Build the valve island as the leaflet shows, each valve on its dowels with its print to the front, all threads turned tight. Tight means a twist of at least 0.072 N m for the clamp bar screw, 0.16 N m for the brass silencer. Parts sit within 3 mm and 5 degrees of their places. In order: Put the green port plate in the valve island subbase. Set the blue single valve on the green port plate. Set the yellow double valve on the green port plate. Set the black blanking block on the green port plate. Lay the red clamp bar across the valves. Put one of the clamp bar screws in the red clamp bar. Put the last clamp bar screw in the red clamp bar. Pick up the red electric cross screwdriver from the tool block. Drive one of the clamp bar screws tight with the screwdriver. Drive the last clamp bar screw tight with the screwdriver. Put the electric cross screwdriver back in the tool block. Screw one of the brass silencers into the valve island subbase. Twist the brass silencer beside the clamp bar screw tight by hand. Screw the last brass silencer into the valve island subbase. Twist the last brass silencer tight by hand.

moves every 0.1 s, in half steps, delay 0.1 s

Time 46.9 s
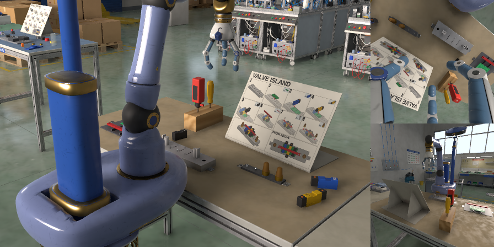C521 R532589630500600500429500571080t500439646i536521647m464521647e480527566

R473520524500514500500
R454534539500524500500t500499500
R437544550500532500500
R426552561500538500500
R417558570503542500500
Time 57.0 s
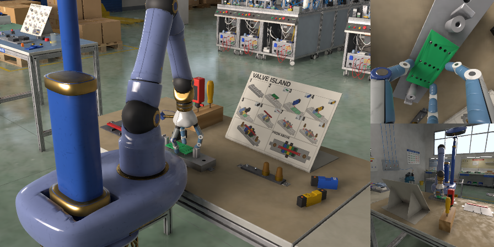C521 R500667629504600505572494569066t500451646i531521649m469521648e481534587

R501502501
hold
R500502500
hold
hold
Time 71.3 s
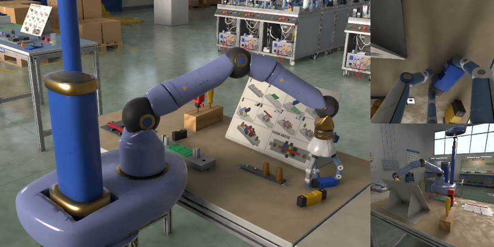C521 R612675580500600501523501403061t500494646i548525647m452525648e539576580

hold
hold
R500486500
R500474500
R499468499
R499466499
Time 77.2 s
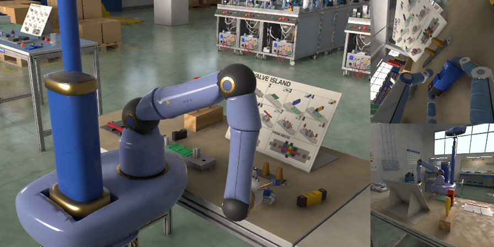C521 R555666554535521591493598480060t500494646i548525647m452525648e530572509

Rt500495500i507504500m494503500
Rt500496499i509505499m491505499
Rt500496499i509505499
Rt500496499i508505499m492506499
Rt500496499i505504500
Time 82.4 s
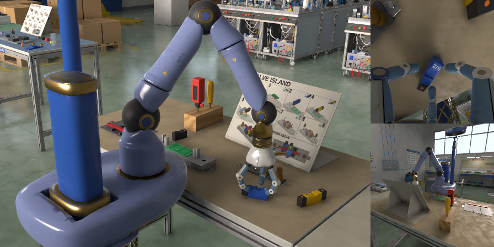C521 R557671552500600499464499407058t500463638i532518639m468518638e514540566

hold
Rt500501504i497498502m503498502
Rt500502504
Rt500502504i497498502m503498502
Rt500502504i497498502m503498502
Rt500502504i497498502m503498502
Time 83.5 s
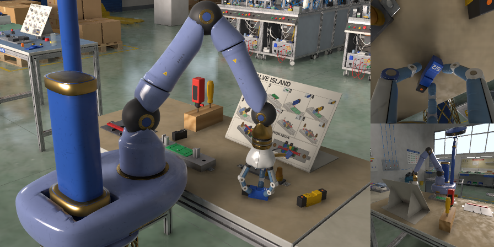C521 R557671552500600500464499407044t500467648i525514643m475514643e514540566

Rt500504502i497498501m503498501
Rt500505501i497498501m503498501
Rt500507500i496498501m503498501
Rt500509499m503498501
Rt500509499i497498501m503498501
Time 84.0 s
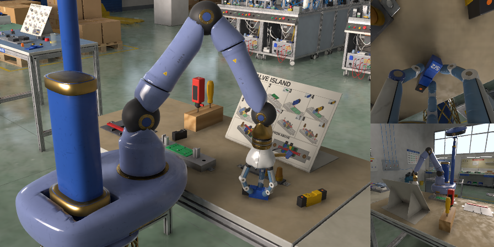C521 R557671552500600500464499407033t500475650i521512645m479512645e514540566

Rt500509498m503498501
Rt500510497i497497501m503497501
Ri498496501
Ri498495501m502495501
Ri499493500m501493500
Ri500492499m500492499
R500498500
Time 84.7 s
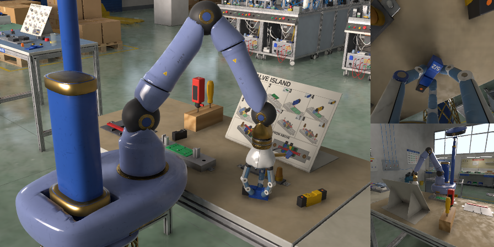C521 R557671552500600499464499407028t500479650i519512648m481512648e513540566

R500486500
R500470500
R497454500
R497448503500496500500
R489456517500478500500
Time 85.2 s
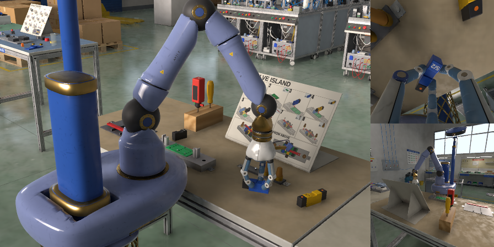C521 R557662552500600500465500406028t500478650i519511648m481511648e506536566

R477466531500456500500
R467476543500438500500
R460482550501428501500
R458486552501426501500
R460486553500424500500
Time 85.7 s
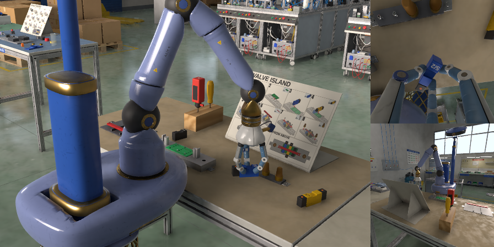C521 R547655564500600500523500403028t500478650i519511648m481511648e494530563

R460486553500424500500
R458486552499424501500
R458486552500426500500
R460486553501426501500
R458486552501424501500
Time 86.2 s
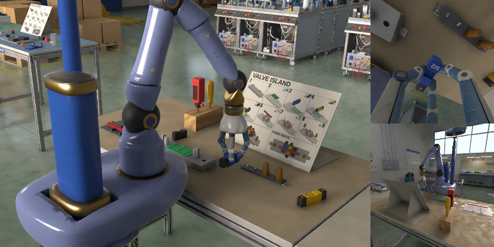C521 R536652579501600500582499443028t500478650i519511648m481511648e485527561

R461486552501426501500
R461484552500426500500
R458486552500424500500
R458486552501426501500
R458486552500426503500
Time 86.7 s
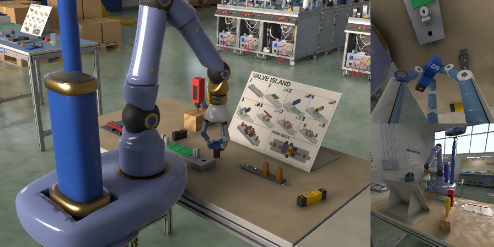C521 R524648593501600500599499512028t500478650i519511648m481511648e478526560

R460486553499426501500
R461486552500426500500
R458484552501424501500
R460486553501424501500
R460488553500426500500
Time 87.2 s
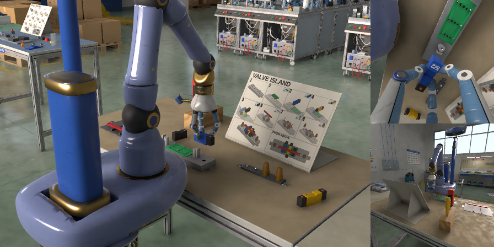C521 R513644608501600500566499575028t500478650i519511648m481511648e475525561

R458492552500426500500
R457498550501424501500
R456504549501424501500
R457506550500424500500
R456508549500424500500
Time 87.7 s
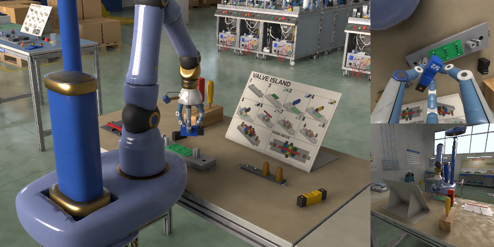C521 R501644622500600500499500600028t500478650i519511648m481511648e476526566

R456510549500424500500
R456510549500426500500
R459512546501432501500
R464518538501442501500
R477532525501462499500
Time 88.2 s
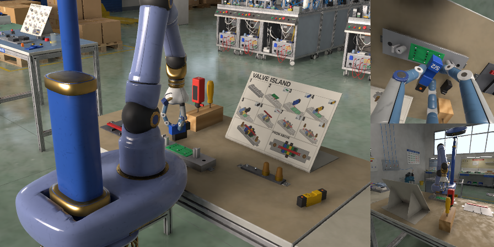C521 R489648634499600500437500578028t500478650i519511648m481511648e479529576

R490546513501480499500
R496544504
R500536500
R501520499
hold
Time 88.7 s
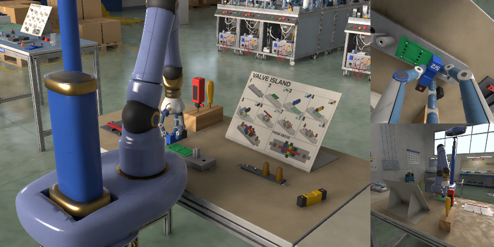C521 R487658636500600501430500572028t500478650i519511648m481511647e482533584

R500500500
hold
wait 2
R499500499
R497502500
R497504500
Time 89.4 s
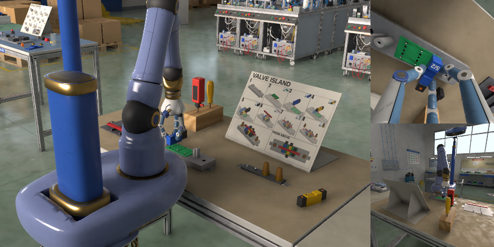C521 R487659636500600501431499572028t500478650i519511648m481511647e482533584

R499506501499498501500
R499506501
R496506501
R497506500
R500504500
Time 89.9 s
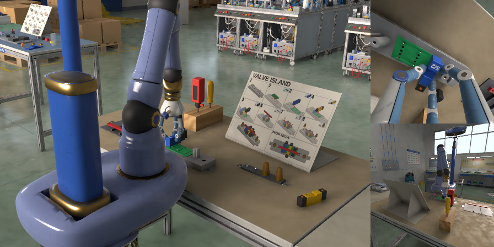C521 R486661636499600500430499571028t500478650i519511648m481511647e483534586

R500504500
R500504500
R500504500
R500504500
R500504500
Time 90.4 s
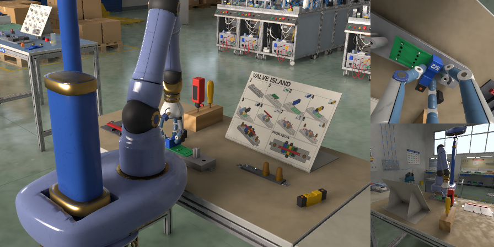C521 R487662637499600500430499571028t500478650i519511648m481511647e484534587

R500504500
R499504499
R499504499
R500504500
hold
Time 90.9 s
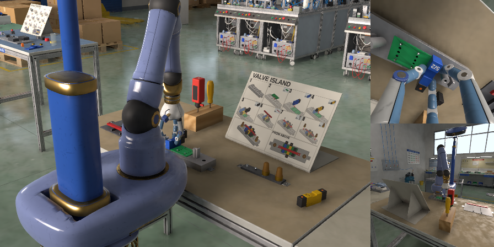C521 R486664637499600500430499571028t500478650i519511647m481511647e484535588

R500498500
hold
hold
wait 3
Rt500496499i504502499m496502499
hold
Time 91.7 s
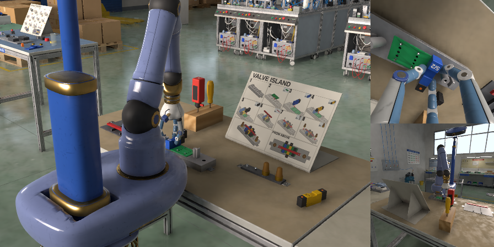C521 R486663637499600500430499571028t500478650i519511647m481511647e484535588

Rt500496498
Rt500496499i504502500m495503500
Rt500493500i506503501m494503501
Rt500495500
Rt500499499i503502500
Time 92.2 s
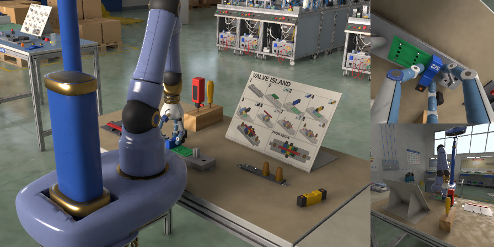C521 R486663637499600500430499571044t500470649i525515647m474515647e484535588

Rm499501500
Rt500502498
Rt500502499
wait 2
R500484500t500490494i506504494m494503494
R500468497
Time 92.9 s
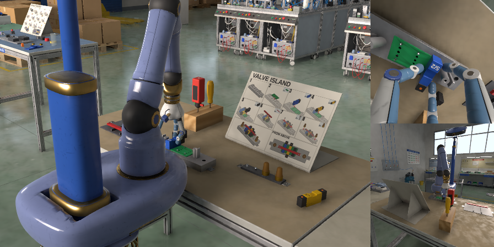C521 R486663637499600500430499571046t500471647i527516647m472516647e484535588

R504456493
R516454487t500498497i504502499m497502499
R547466465500504500500t500502500i497498499m503499499
R577484439500506500500t500500499i499499497m501500497
R594490425500506500500t500501500i498498499m502499499
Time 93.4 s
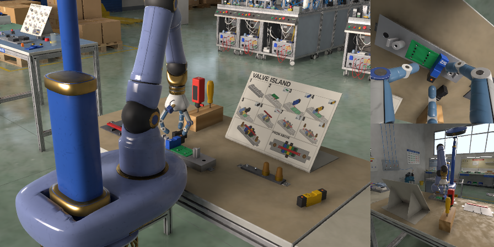C521 R496653629499600501432499573057t500463640i531518640m469518641e482529575

R600490422499506499500t500505499i494496498m506496498
R601492420499508499500t500501500i500500499m500500499
R601492418499508499500t500503499i496498498m504497498
R600492419499506499500t500497499i504502500m496502499
R598492420499506499500
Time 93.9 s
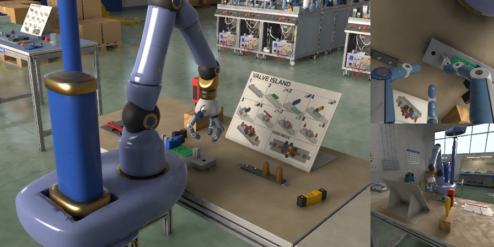C521 R524650607499600501436498577050t500466639i528516638m472516638e486528565

R603492419499508499500
R601496418499508499500
R598502415497508497500
R597508413497508497500
R594512413499506499500
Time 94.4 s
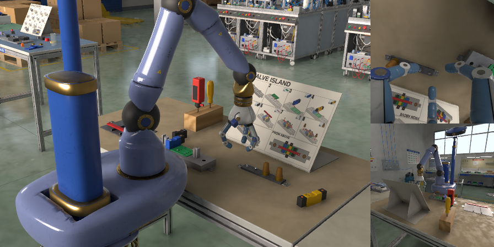C521 R551650585499600501442499581058t500463639i532518639m468518638e497531561

R594514410499506499500
R596514409499508499500
R594514413499508499500
R594514413497508497500
R593514412497508497500
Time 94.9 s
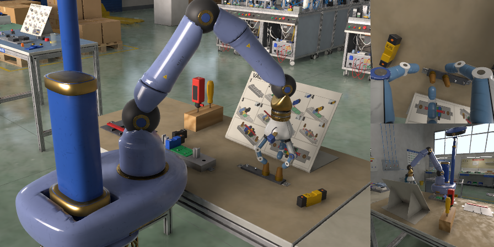C521 R577654561499600501448499585058t500463639i532518639m468518638e514539554

R586514419499506499500
R574512430499506499500
R556508448
R536506468500502497500
R519504485
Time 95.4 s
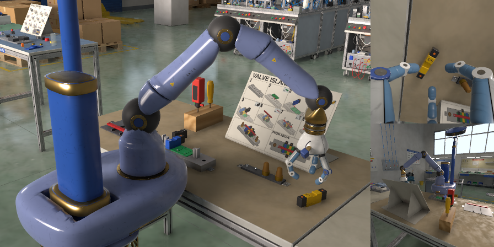C521 R595657544499600501451499587058t500463639i532518639m468518638e526549547

hold
R501498501499500499500
hold
R500500500
hold
hold
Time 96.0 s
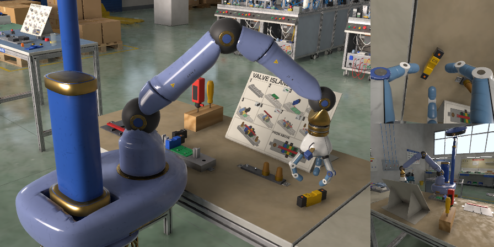C521 R596657543500600501452499587058t500463639i532518639m468518638e527549547

hold
R503512503
R504528507500502500500
R507538510
R507542510499502499500
R506538506
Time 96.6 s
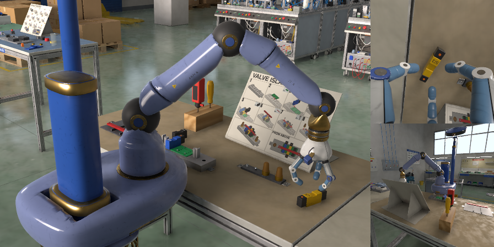C521 R597663545500600500452500588058t500463639i532518639m468518638e531553548

R501532501
R500526500
R500522500
R500512500
hold
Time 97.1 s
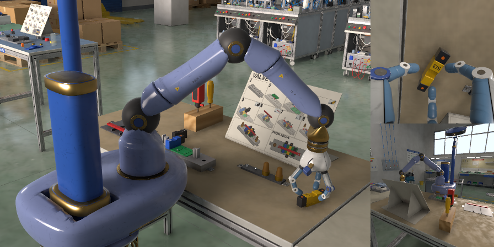C521 R597671545500600500453500588058t500463639i532518639m468518638e533557548

hold
hold
Rt500503504i497498502m503498502
Rt500502504
Rt500502504i497498502m503498502
Rt500502504i496499502m503498502
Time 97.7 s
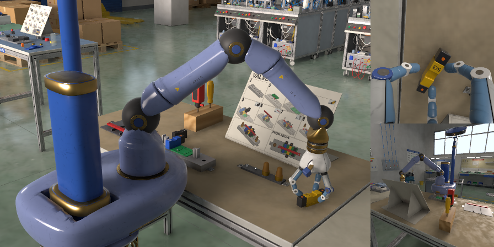C521 R597671545500600500453500588053t500465642i530517640m470517640e533557548

Ri496499502m503498502
Rt500502503i496498501m503498501
Rt500502503i497498501m504498501
Rt500502503i497498501m504498501
Rt500503502i497498501
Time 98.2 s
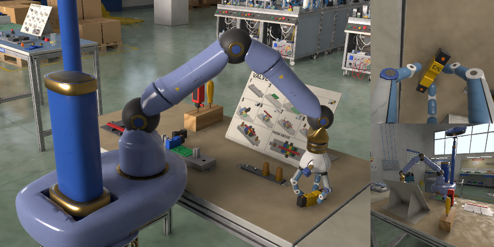C521 R597671545500600500453500588045t500467647i525515643m474515642e533557548

Rt500504502i497498501m503498501
Rt500505501i497498501m503498501
Rt500506501i497498501m503498501
Rt500508500i497498501m503498501
Rt500508499i497498501m503498501
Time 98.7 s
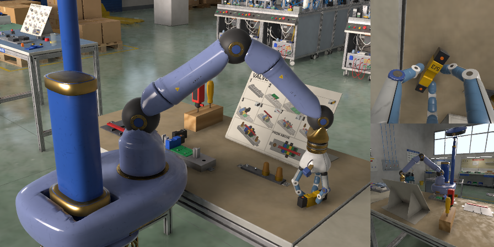C521 R597671545500600500453500588035t500474650i522513645m478513644e533557548

Rt500510498i497498501m503498501
Rt500511497i497497501m503498501
Ri497496501m503497501
Ri498495501m502496501
Ri499493500m501494501
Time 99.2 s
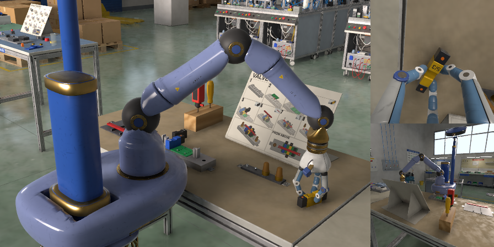C521 R597671545500600500453500588029t500480650i519513647m480514647e533557548

Ri500492499m501492500
Ri500492498
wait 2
R500486500
R500468500
R500454500
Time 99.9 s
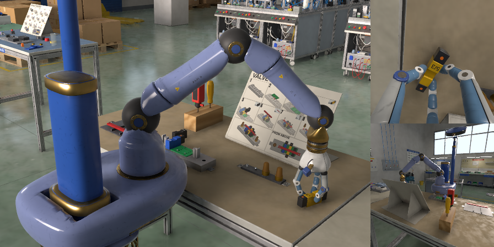C521 R597669546500600500453500588029t500478650i520512647m481512648e532555548

R494446503
R472442517500498500500
R444440535501496501500
R420444550501494501500
R406452561500492500500
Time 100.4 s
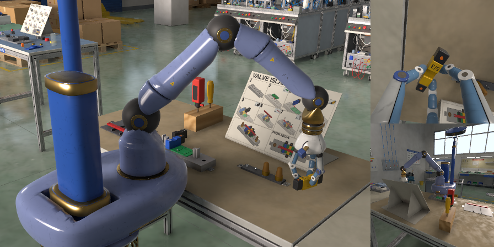C521 R589654551501600500451500587029t500478650i520511647m481512648e519542550

R402468571500492500500
R402480577500492503500
R402490580500492503500
R403496584501492501500
R402500585500492503500
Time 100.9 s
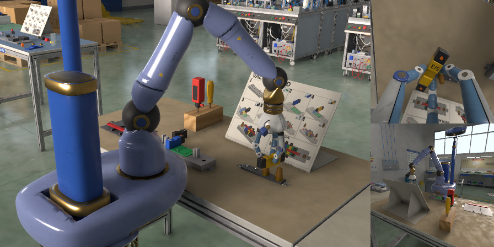C521 R562648570502600500445501583029t500478650i520511647m481512648e498531557

R402500585500492503500
R404500585501492501500
R404498585503492503500
R404498585503492503500
R403500584500492503500
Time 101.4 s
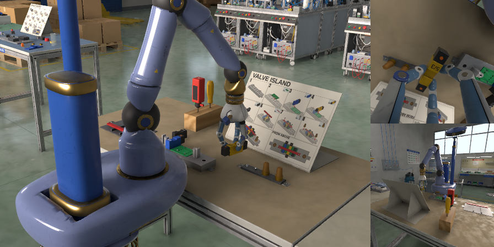C521 R535648594501600500439500579029t500478650i520511647m481512648e485527561

R402500585500492503500
R403500587501492501500
R404498585501492501500
R404500585501492501500
R411504578501492501500
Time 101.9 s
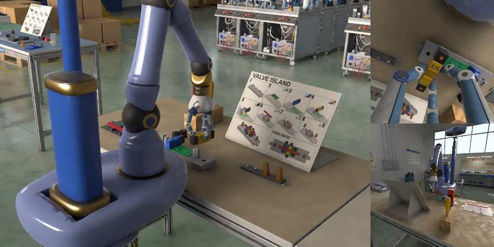C521 R508647616501600500433501575029t500478650i520511647m481512648e480527566

R424510566501494501500
R450526543503496503500
R476542524
R491546508
R497538503
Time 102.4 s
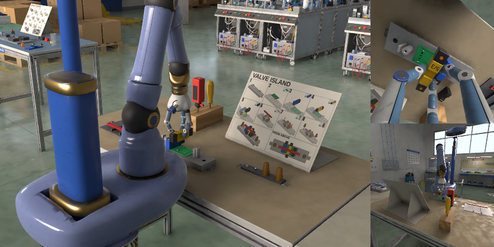C521 R494655629501600500431500572029t500478650i520511647m481512648e484530577

R500520500
hold
R500500500
hold
hold
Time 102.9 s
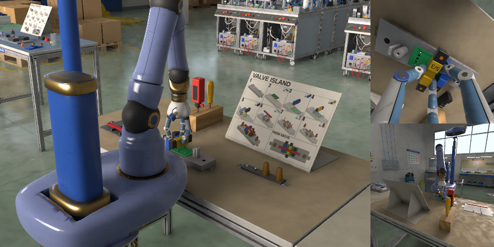C521 R494659629500600501431500572029t500478650i520511647m481512648e485531579

hold
hold
R499502501500500497500
R500506503
R500506503500502497500
R500506503501502496500
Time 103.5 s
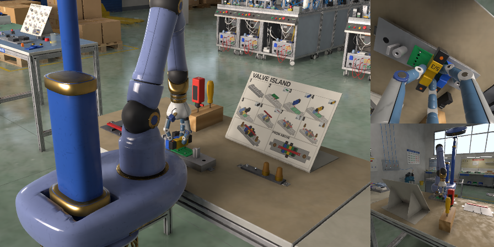C521 R494660629502600501431501572029t500478650i520511647m481512648e485532580

R499506501
R499504501
R500504500
R501504499
R500504500
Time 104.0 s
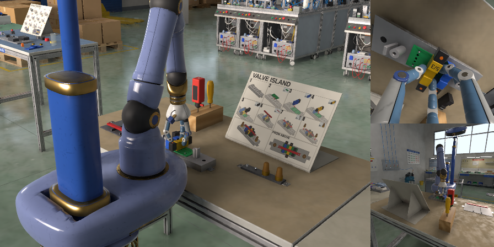C521 R494662630503600501431501573029t500478650i520511647m481512648e485532582

R500504500
R500504500
R500504500501500499500
R500504500
R500504500
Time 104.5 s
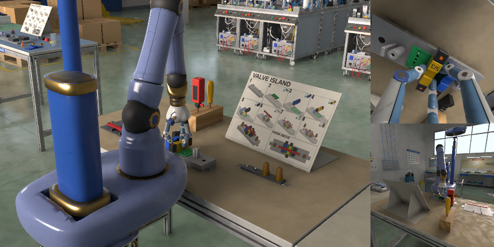C521 R494663630504600502431501573029t500478650i520511647m481512648e485533583

R500506500m498500499
R500498500i500497499m496501499
hold
Ri499496499m496499499
Rt500509497i499495499m498496499
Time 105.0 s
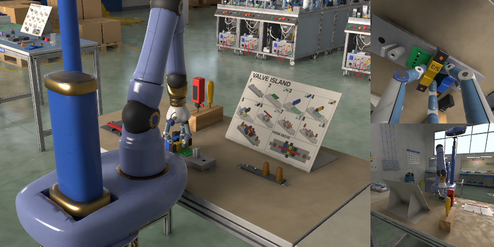C521 R494663630504600502431501573030t500479650i520511647m478514647e485533583

Rm499494499
hold
Rt500495499i504502500m498502500
Rm496503500
Ri504502499m496504500
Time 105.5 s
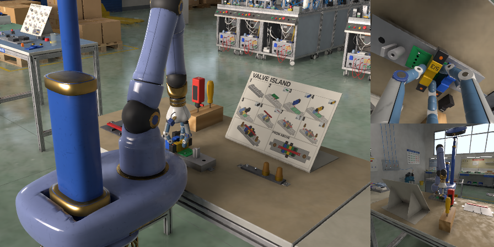C521 R494663630504600502431501572033t500476650i521511647m477513646e485533583

Rt500495498i504503499m496504500
Rt500493500i504503500
R500502500t500492501i502502501m500501501
Ri499500501m502499501
Ri498499501m503498501
